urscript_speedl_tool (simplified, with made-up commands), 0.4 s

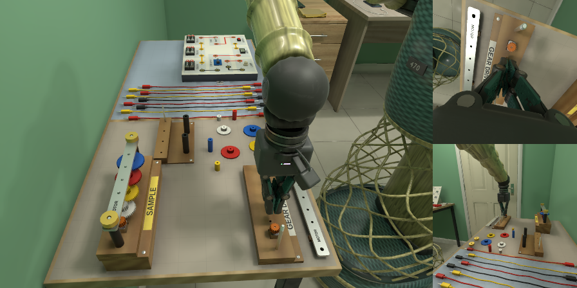R 108 427 344, 0 100 0, -100 0 -5, 2. Camera 499, 0 65 76, 100 -1 0

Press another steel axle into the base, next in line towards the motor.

speedl(in_tool([0.000, 0.001, 0.029, 0.00, 0.00, 0.00]), a=5)
rq_move(255)
